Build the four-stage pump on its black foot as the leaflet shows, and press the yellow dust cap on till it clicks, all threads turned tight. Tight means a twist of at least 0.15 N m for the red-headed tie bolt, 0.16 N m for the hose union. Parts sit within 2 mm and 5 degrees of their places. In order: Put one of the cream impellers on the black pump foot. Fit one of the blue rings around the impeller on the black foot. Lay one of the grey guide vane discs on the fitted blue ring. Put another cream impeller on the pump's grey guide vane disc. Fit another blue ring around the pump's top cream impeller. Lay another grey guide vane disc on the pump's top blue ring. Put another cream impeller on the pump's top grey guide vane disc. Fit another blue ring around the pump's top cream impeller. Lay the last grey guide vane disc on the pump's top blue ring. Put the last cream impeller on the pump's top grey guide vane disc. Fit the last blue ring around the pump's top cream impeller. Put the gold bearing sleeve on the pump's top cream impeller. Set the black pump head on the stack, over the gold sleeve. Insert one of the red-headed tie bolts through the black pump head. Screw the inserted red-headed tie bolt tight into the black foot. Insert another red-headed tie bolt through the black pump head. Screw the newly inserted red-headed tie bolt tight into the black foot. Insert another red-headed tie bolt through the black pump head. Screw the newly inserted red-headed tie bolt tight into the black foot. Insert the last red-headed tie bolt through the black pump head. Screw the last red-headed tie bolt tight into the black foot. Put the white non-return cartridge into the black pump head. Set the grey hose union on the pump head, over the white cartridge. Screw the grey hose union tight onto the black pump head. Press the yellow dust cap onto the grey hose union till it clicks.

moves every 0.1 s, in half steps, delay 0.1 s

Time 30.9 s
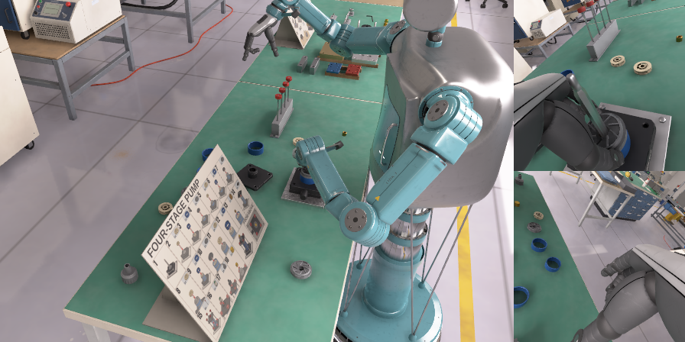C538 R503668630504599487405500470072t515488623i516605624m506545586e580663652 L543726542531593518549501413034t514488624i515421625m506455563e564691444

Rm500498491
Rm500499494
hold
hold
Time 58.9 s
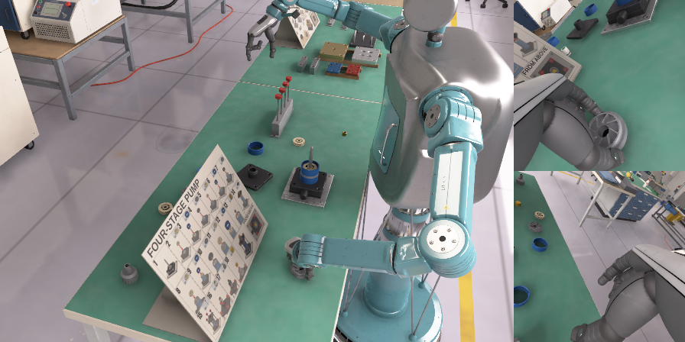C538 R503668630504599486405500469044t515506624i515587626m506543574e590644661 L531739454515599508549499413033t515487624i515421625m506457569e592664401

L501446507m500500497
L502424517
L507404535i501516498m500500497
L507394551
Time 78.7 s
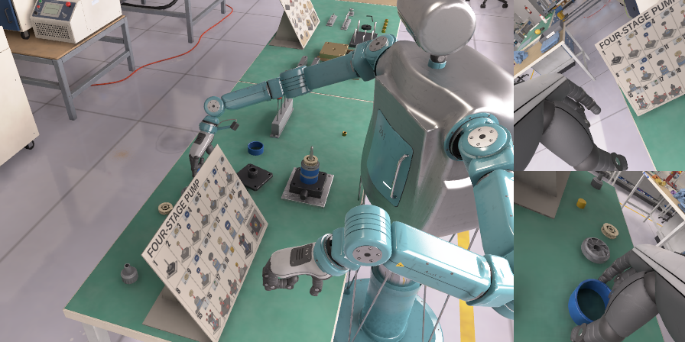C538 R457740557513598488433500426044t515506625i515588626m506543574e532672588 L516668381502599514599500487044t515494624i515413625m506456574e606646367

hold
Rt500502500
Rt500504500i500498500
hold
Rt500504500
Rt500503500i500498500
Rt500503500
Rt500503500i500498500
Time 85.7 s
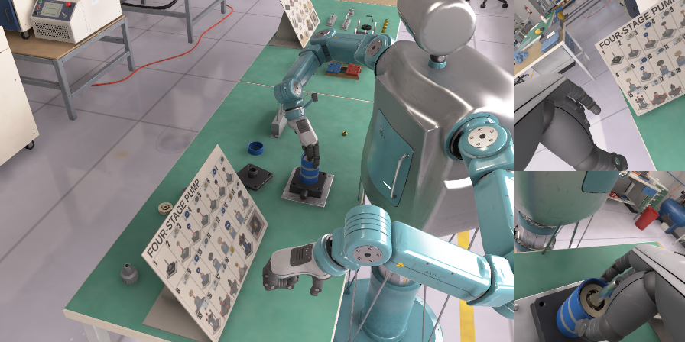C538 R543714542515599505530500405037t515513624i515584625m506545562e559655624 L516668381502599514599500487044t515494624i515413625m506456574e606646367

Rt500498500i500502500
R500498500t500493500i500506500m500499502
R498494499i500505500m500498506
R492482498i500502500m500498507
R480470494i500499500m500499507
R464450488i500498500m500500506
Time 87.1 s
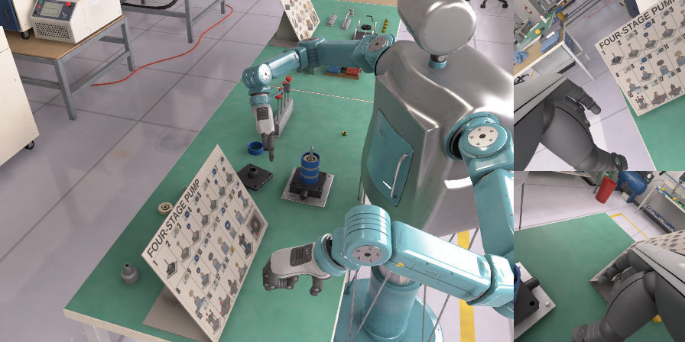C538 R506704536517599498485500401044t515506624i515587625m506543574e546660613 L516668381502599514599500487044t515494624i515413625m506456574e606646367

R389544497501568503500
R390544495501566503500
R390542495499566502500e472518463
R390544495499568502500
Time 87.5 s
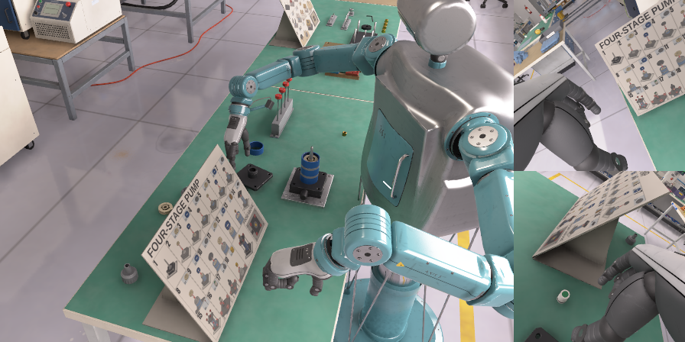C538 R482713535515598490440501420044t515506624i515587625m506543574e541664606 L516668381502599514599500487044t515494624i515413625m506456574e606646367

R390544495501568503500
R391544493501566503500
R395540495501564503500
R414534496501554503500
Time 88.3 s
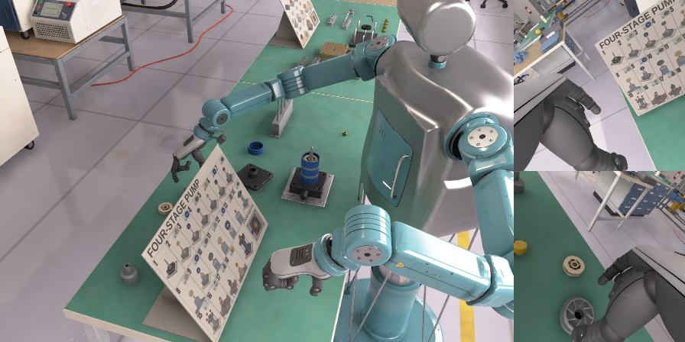C538 R447726533505598483402501480044t515506624i515587625m506543574e530671585 L516668381502599514599500487044t515494624i515413625m506456574e606646367

hold
hold
hold
R500536500
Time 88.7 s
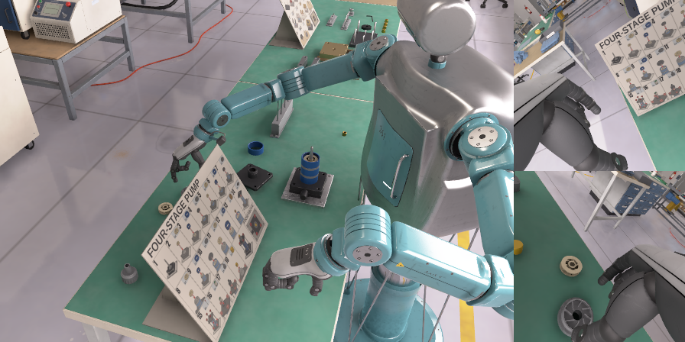C538 R447726533503599484402500480044t515506624i515587625m506543574e530671585 L516668381502599514599500487044t515494624i515413625m506456574e606646367

R500570500
R502574501
R500554500
R500530500
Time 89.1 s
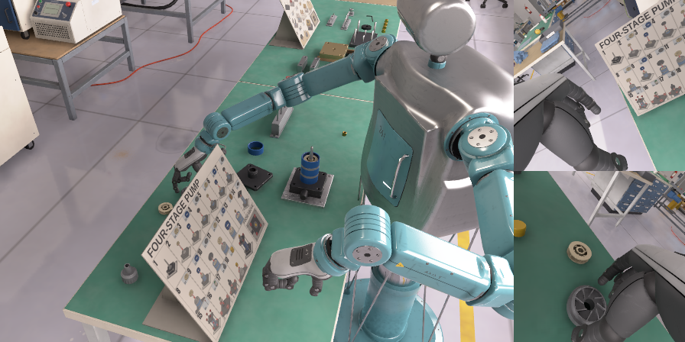C538 R447740533504599483402500480044t515506624i515587625m506543574e531676580 L516668381502599514599500487044t515494624i515413625m506456574e606647367

hold
hold
hold
Rt500505500i500495500
hold
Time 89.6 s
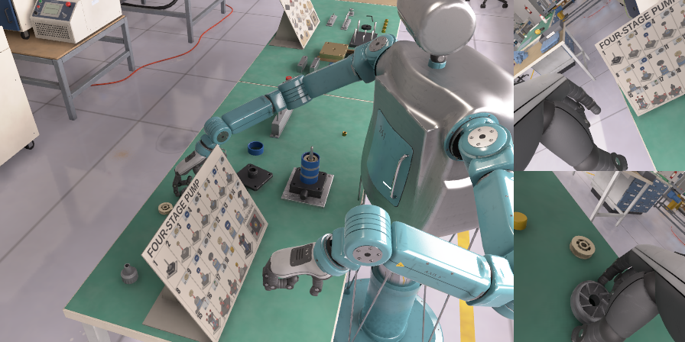C538 R447741533503599484402500480043t515507624i515586625m506543574e531676579 L516668381502599514599500487044t515494624i515413625m506456574e606646367

R500500500498500499500t500505500i500495500
Rt500505500i500495500
Ri500495500
Rt500499500i500499500
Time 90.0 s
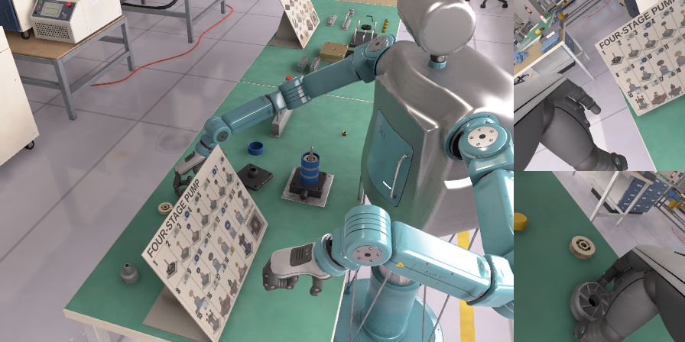C538 R447741533504598483402500480035t515511624i515581625m506543574e531676579 L516668381502599514599500487044t515494624i515413625m506456574e606646367

Rt501505500i501494500m500500499
Rt501511499i501489499m500500497
Rt501517498i501485498
Rm500500497
R500498500t501517498i501483497m500500497
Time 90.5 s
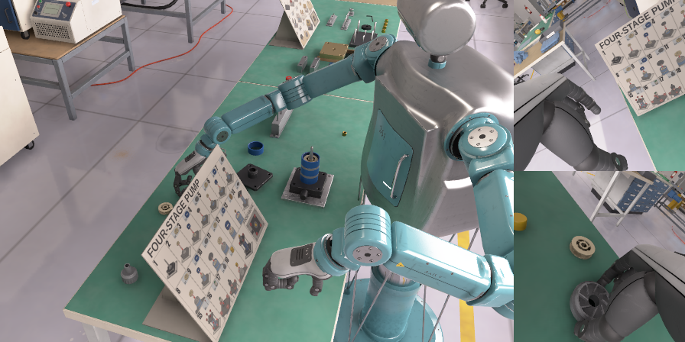C538 R447741533504598483402500480033t515513624i515579625m506543571e531676579 L516668381502599514599500487044t515494624i515413625m506456574e606646367

R500494500m500500497
R499482502m500500497
R502466501i502484498m500500497
R509440500500492500500e499476536
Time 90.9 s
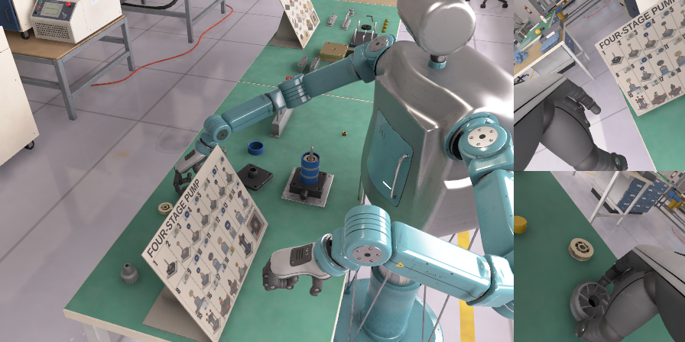C538 R447737533504598483402500480033t515513624i514578625m506543567e531675581 L516668381502599514599500487044t515494624i515413625m506456574e606646367

R521416502500482500500t501517498m500500497e500466552
R540400505500468500500e507460565
R558390505500456500500e512456567
R565386505500452500500m500501498e514452564
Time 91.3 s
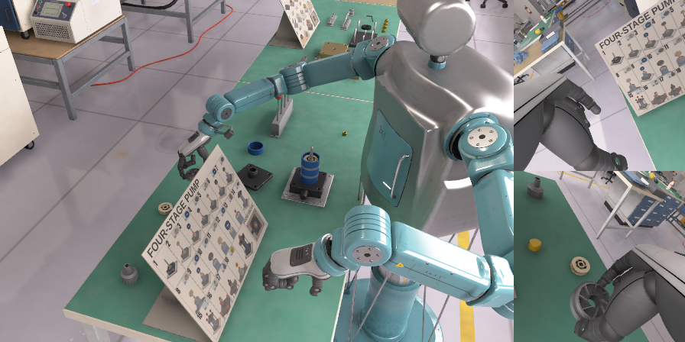C538 R455717534506599484408499460033t515513624i515579625m506543564e533667594 L516668381502599514599500487044t515494624i515413625m506456574e606646367

R567386505499450497500
R565384505499448497500
R567386505499448497500
R582402507501446498500
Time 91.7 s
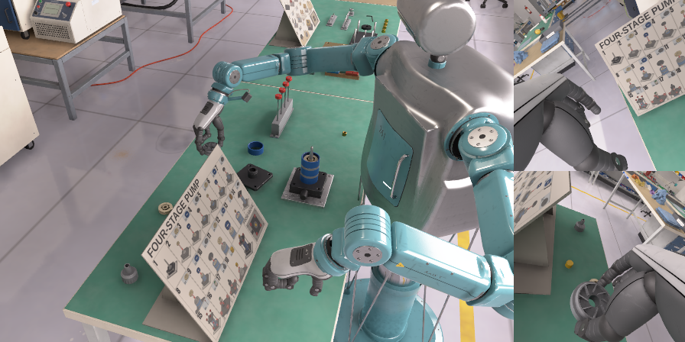C538 R470693535512599488429500430033t515513624i515579625m506544563e535657603 L516668381502599514599500487044t515494624i515413625m506456574e606646367

R599422509501444498500
R614454510499446497500
R625482511499448497500
R631498512499448497500
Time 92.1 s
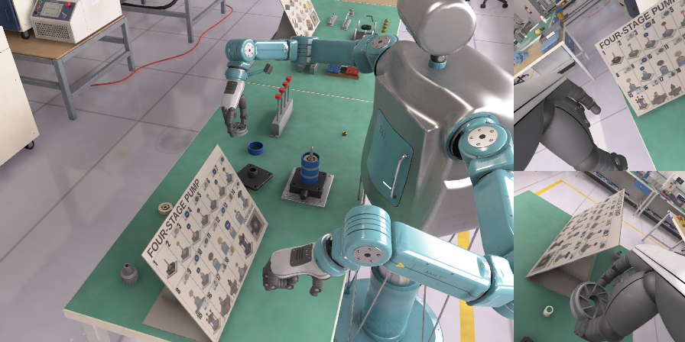C538 R493682537515599494461500408033t515513624i515579625m506544563e541653612 L516668381502599514599500487044t515494624i515413625m506456574e606646367

R631506512499448497500
R630520511499448497500e545484539
R627532512499448497500
R623546510499448497500
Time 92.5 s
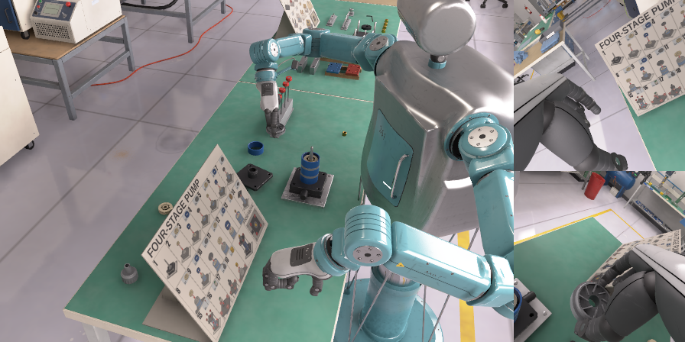C538 R521686540516599500498500400033t515513624i515579625m506544563e552650621 L516668381502599514599500487044t515494624i515413625m506456574e606646367

R617552509499450497500
R596544507499460497500
R569532506499472497500
R537518503501484498500
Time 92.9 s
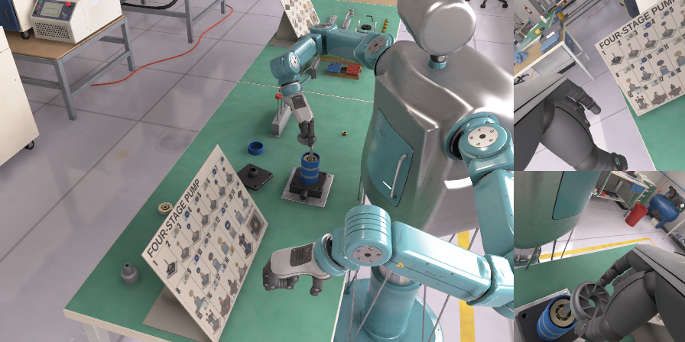C538 R541695542516599504527500404033t515513624i515579625m506544563e557650624 L516668381502599514599500487044t515494624i515413625m506456574e606646367

hold
hold
R500498500
R500500500
R498506499498500499500
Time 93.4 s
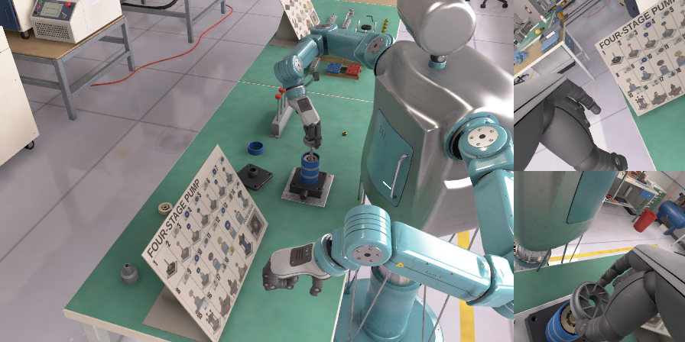C538 R543696542516599505530500405033t515513624i515579625m506544563e557650624 L516668381502599514599500487044t515494624i515413625m506456574e606646367

R498514499497500496500
R500520500
R501526498498500499500
R501538498
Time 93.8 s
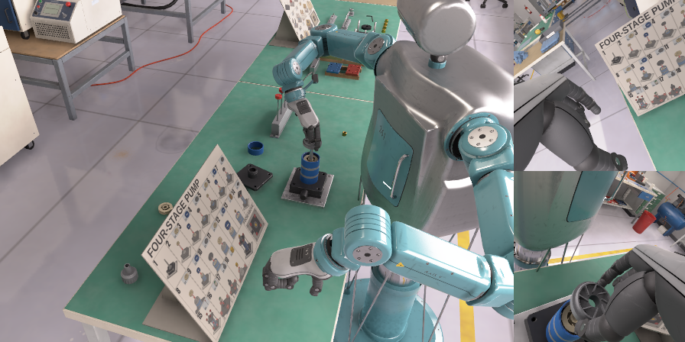C538 R543699542518598504530499405033t515513624i515579625m506544563e558652624 L516668381502599514599500487044t515494624i515413625m506456574e606646367

R500546500
R499540502
R500528500
R500514500
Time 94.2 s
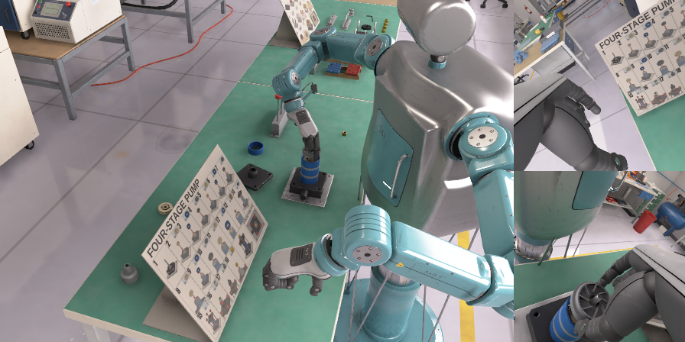C538 R543708542518598504530498405033t515513624i515579625m506544563e558655624 L516668381502599514599500487044t515494624i515413625m506456574e606646367

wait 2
R500500500
hold
R500502500
R500504500
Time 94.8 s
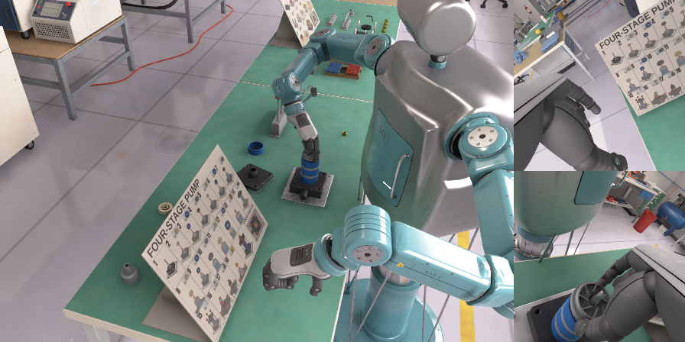C538 R543709542518598504530498405033t515513624i515579625m506544563e558655624 L516668381502599514599500487044t515494624i515413625m506456574e606646367

R500506500
R500506500
R500506500
R500506500
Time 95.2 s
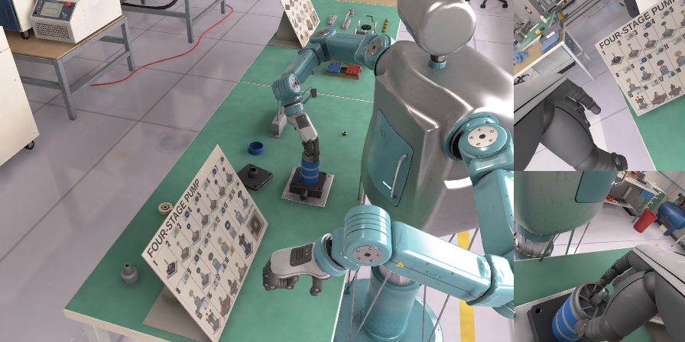C538 R543710542518598504530498405033t515513624i515579625m506544563e558655623 L516668381502599514599500487044t515494624i515413625m506456574e606646367

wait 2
R500504500t500508499i501492499
Rt499500500i500499500
Rt500499500i500501500
Rt500499500i500502500
Rt500498500i500502500
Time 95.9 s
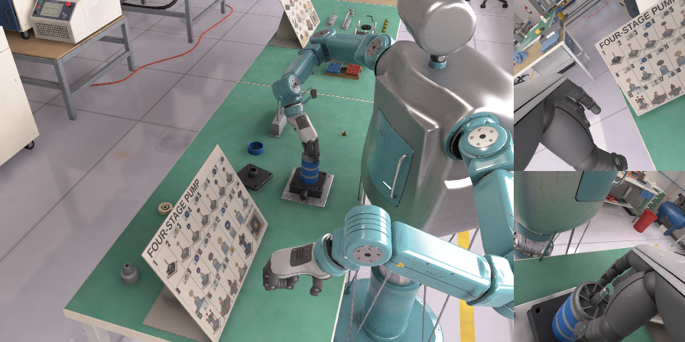C538 R543711542518598504530498405036t515511624i515581625m506544563e558655623 L516668381502599514599500487044t515494624i515413625m506456574e606646367

Rt500498500i500503500
R500498500t500494500i500507500m500499504
R498492499m500499507
R490482497t500497500i500504500m500498507
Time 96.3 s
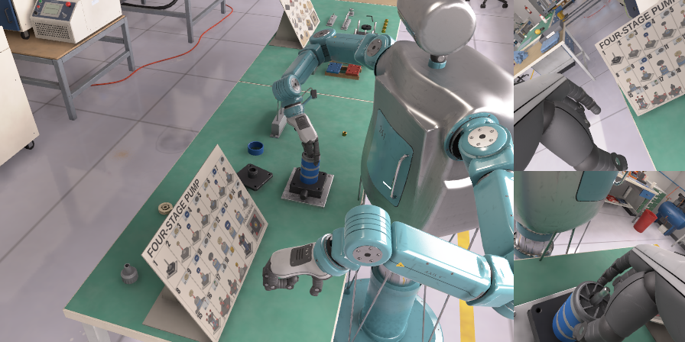C538 R543710541518598504530498405043t515506624i515587625m506543566e558655623 L516668381502599514599500487044t515494624i515413625m506456574e606646367

R479470493m500500506
R457454487m500501505
R434444484500502500500i500499500
R414458501500516500500
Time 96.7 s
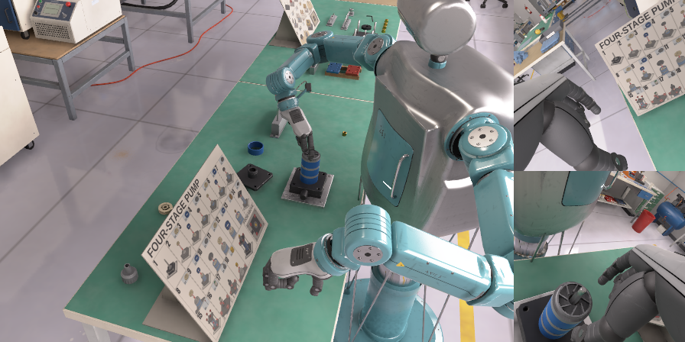C538 R534701539518598503530498404045t515506624i515588625m506543573e552657620 L516668381502599514599500487044t515494624i515413625m506456574e606646367

R405484523500534500500e490486497
R403510544500550500500
R403530560502560501500
R404540567502564501500
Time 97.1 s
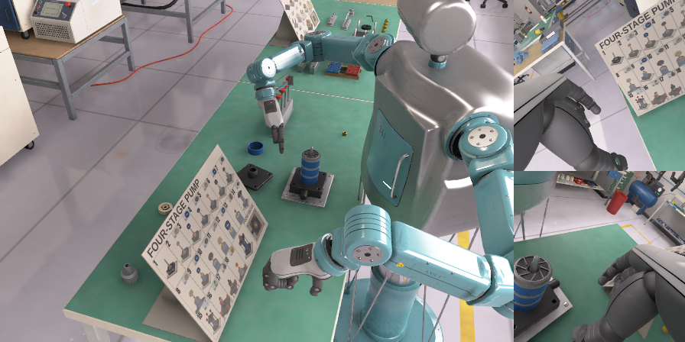C538 R513702547519598498496498400044t515506624i515587625m506544574e553654621 L516668381502599514599500487044t515494624i515413625m506456574e606646367

R406542568502566501500
R407542567502566501500
R406542568503566504500
R404540567503566504500
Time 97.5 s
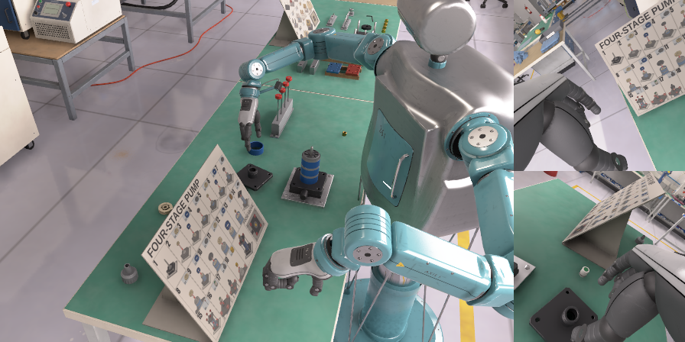C538 R493711561516598490450499414044t515506624i515587625m506544574e556654623 L516668381502599514599500487044t515494624i515413625m506456574e606646367

R407540567502566501500
R407542567502566501500
R405542566502566501500
R405542566502566501500
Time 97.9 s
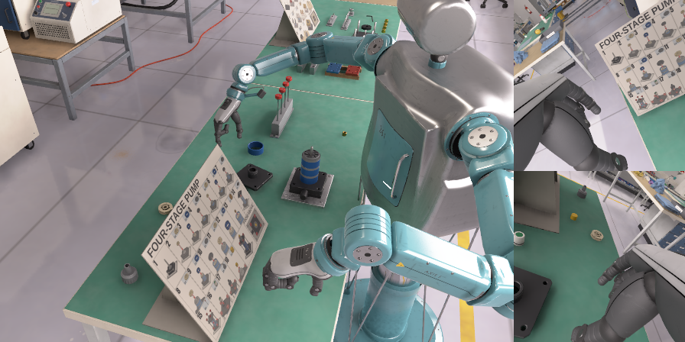C538 R472719576510598484415500447044t515506624i515587625m506544574e553658620 L516668381502599514599500487044t515494624i515413625m506456574e606646367

R411540564504564502500
R426532552503552504500e469514473
R448524536503538504500
R472514519502522501500
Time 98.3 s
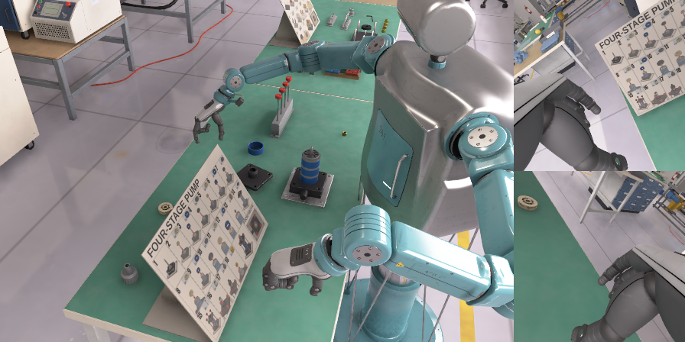C538 R456726587503598482401500483044t515506624i515587625m506544574e547662614 L516668381502599514599500487044t515494624i515413625m506456574e606647367

R490506506
hold
hold
B500501501
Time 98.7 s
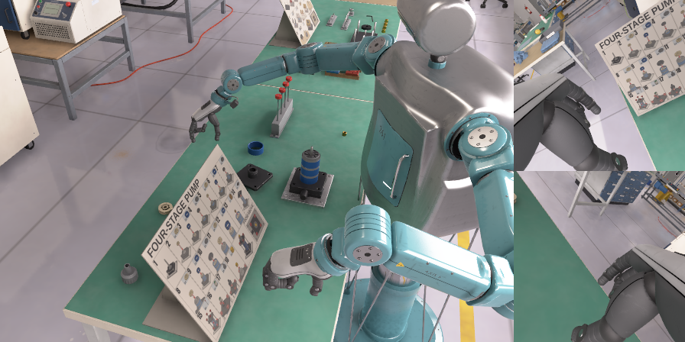C538 R455727587503598483401500486044t515506624i515587625m506544574e546662613 L516668381502599514599500487044t515494624i515413625m506456574e606647367

B504506510
B511515527
B518525544
B522532555
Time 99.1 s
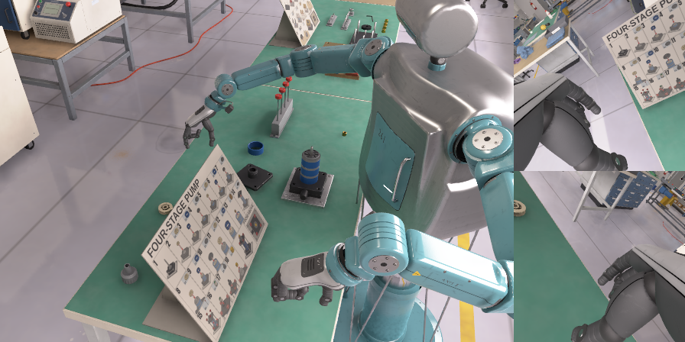C538 R446727568504598483402500479044t515506624i515587625m506544574e535662600 L523668367501599513600500495044t515494624i515413625m506456574e613647360

B524535559
B523533557
B519527547
B512518532
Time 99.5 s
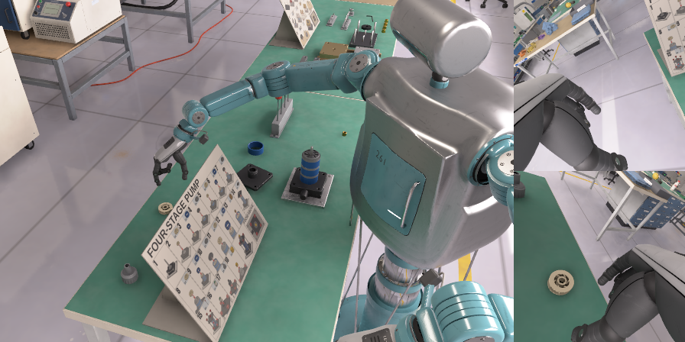C538 R431727520507599484407501462044t515506624i515587625m506544574e514662568 L542668335499599514599500512044t515494624i515413625m506456574e632647344

B505508514
hold
hold
hold
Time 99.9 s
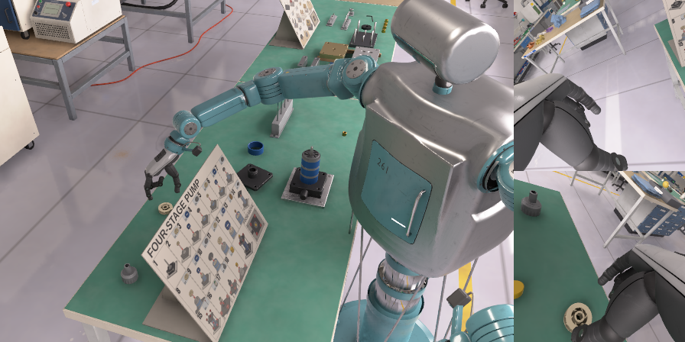C538 R430727515507598484408500460044t515506624i515587625m506544574e511662563 L545668332498599514599500514044t515494624i515413625m506456574e635647343

hold
hold
hold
hold
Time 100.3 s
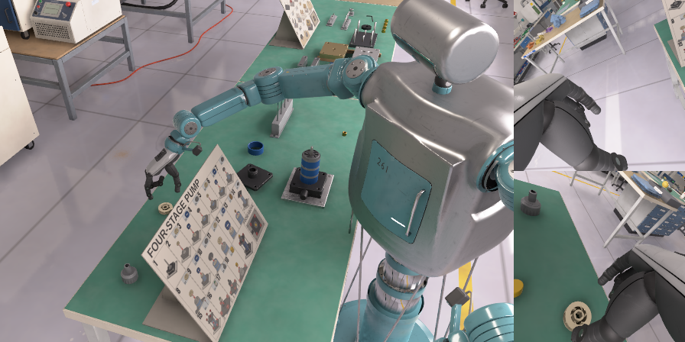C538 R430727514507598484408500460044t515506624i515587625m506544574e511662563 L545668332498599514599500514044t515494624i515413625m506456574e635647343

hold
R497536501t500502500i500497500
R496570503t500505500i500495500
R498574504i500495500
R499556502t500505500i500496500
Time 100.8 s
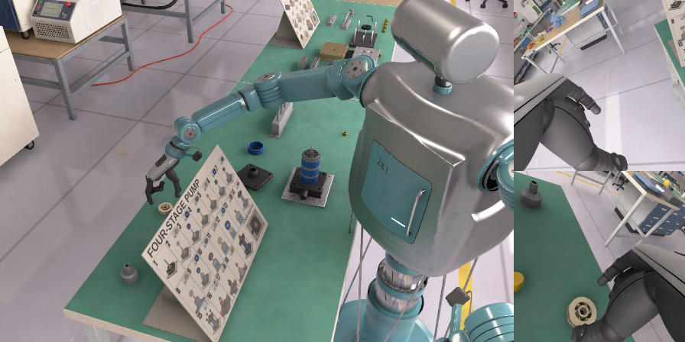C538 R430736514508598484408501460040t515508624i515584625m506544574e511667559 L545668332498599514599500514044t515494624i515413625m506456574e635647343

R500532500t500501500i500499500
Rt501505500i501494500m500500499
Rt501511499i501489499m500500497
Rt501517498i501483498
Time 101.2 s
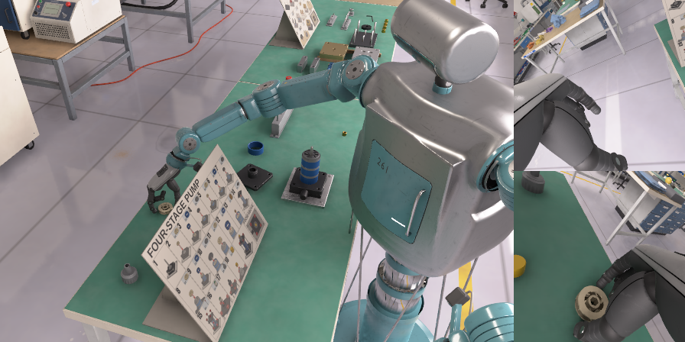C538 R430741515507598484408500460035t515512624i515579625m506544573e511669556 L545668332498599514599500514044t515494624i515413625m506456574e635647343

Rt501516498i501485498m500500497
Rt500516498i501487498m500500497
Ri501487497m500500497
Rt501516498i502486497m500500497
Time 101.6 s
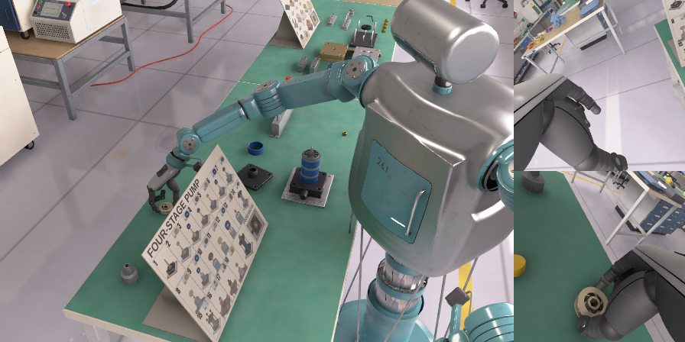C538 R430741515507598484408500460024t515518624i515572625m506544569e511669557 L545668332498599514599500514044t515494624i515413625m506456574e635647343

Rt501516497m500500497
Rm500500497
hold
Rm500500497
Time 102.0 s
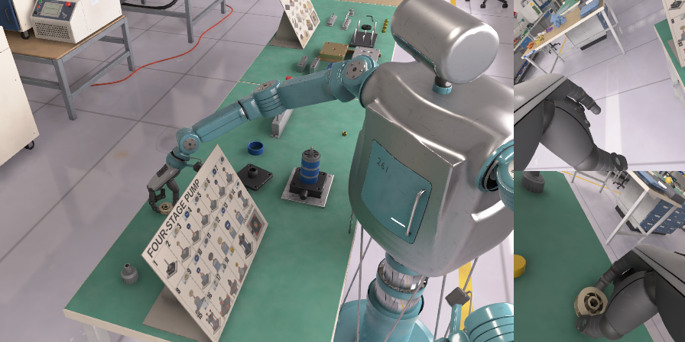C538 R430741515507598484408500460024t515519624i516572625m506544565e511669556 L545668332498599514599500514044t515494624i515413625m506456574e635647343

hold
hold
hold
R500500500m500501499
R500496500
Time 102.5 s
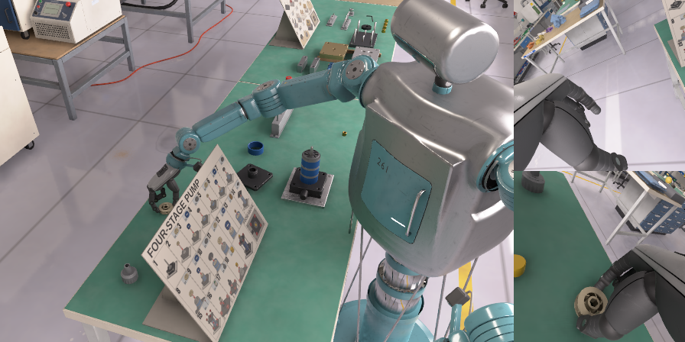C538 R430741515507598484408501460024t515519624i516572625m506544563e511669557 L545668332498599514599500514044t515494624i515413625m506456574e635647343

R500484500
R500468500
R505442496500496500500
R511422488500490500500
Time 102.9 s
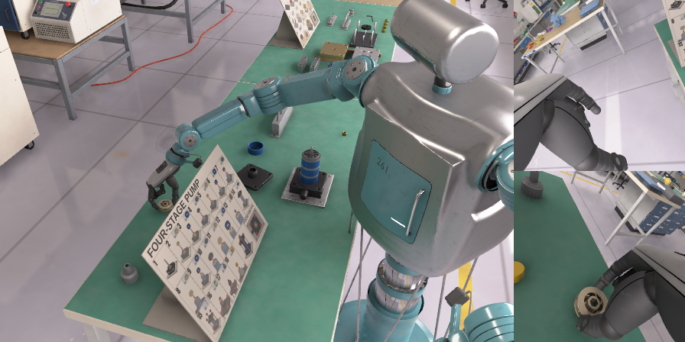C538 R430734514507598484409500459024t515519624i516572625m506545562e511666560 L545668332498599514599500514044t515494624i515413625m506456574e635647343

R520402474500482500500
R530390464498474499500
R535386459498468499500
R535386459500468500500e494458512
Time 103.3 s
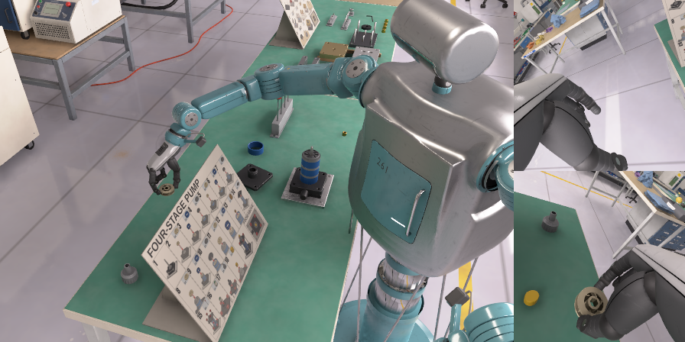C538 R436712507509598486417500444024t515519624i516572625m506545562e512658566 L545668332498599514599500514044t515494624i515413625m506456574e635647343

R533386458500468500500e489460503
R535386458499468497500
R535386458499468497500
R536386456501468498500
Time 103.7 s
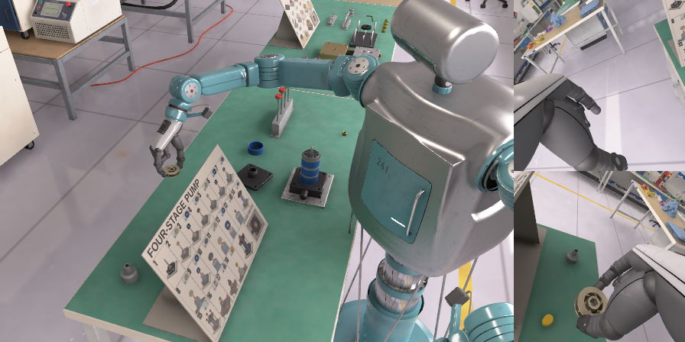C538 R443687499513599488432500427024t515519624i516572625m506545562e509650566 L545668332498599514599500514044t515494624i515413625m506456574e635647343

R541392451500468500500
R549402444498466499500
R566434433499466497500
R582464421501466498500
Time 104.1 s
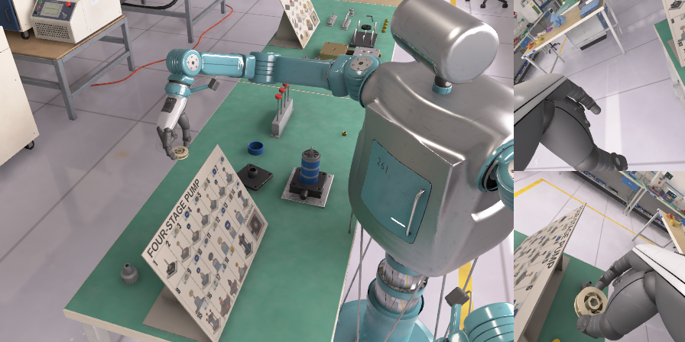C538 R455668487515599492452500412024t515519624i516572625m506545562e504646560 L545668332498599514599500514044t515494624i515413625m506456574e635646343

R592486417500468500500e489500478
R599496423498468499500t503516497i501485497
R602504429499470497500
R605512433501470498500
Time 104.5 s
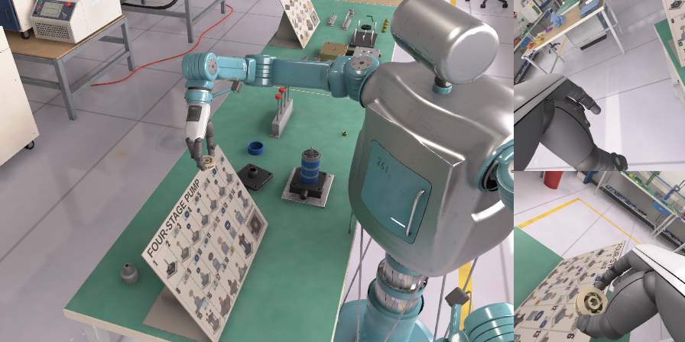C538 R476666470517599496474500403024t516519624i516572625m506545562e502647554 L545668332498599514599500514044t515494624i515413625m506456574e635647343

R605526437500468500500
R602540442498468499500
R597554447499468497500
R595562448499470497500
